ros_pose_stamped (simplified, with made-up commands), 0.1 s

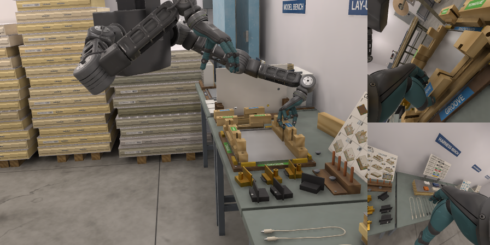R 581 -258 484, 0 0 -100, 100 0 0, 96, tips 15 -12 123, 21 106 124, 4 106 125, -13 107 122. L 552 387 102, 25 -32 -91, 78 62 0, 24, tips 16 -29 123, 23 -68 125, 5 -67 125, -11 -43 56. Base. Camera 1168 -1196 657, -59 75 -30, 80 60 -6
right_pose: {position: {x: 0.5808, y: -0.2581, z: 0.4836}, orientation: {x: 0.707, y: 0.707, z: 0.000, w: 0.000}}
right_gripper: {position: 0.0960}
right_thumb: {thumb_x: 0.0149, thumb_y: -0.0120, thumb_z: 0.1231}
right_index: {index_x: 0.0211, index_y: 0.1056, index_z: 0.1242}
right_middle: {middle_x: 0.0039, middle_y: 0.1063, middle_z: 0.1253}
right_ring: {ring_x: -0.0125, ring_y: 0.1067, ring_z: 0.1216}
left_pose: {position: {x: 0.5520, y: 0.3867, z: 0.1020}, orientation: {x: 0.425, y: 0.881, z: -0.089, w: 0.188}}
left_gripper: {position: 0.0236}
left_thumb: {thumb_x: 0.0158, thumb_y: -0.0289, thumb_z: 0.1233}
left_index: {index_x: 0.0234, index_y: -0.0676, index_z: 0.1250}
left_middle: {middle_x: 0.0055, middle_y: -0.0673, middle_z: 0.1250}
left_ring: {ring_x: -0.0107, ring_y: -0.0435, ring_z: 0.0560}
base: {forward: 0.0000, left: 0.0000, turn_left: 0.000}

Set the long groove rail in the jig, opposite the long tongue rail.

right_pose: {position: {x: 0.5811, y: -0.2579, z: 0.4837}, orientation: {x: 0.707, y: 0.707, z: 0.000, w: 0.000}}
left_pose: {position: {x: 0.5522, y: 0.3866, z: 0.1007}, orientation: {x: 0.425, y: 0.881, z: -0.089, w: 0.188}}
left_gripper: {position: 0.0094}
left_thumb: {thumb_x: 0.0158, thumb_y: -0.0389, thumb_z: 0.1203}
left_index: {index_x: 0.0234, index_y: -0.0626, index_z: 0.1240}
left_middle: {middle_x: 0.0055, middle_y: -0.0613, middle_z: 0.1230}
left_ring: {ring_x: -0.0107, ring_y: -0.0436, ring_z: 0.0560}
